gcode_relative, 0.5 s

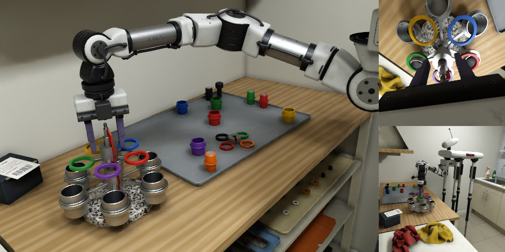R 666 450 170, 1 0 -100, -46 -89 -1, 54. Base. Camera 9 853 541, 63 -65 -41, -73 -68 -5

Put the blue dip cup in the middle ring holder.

G91 G1 X5.2 Y-12.1 Z64.9
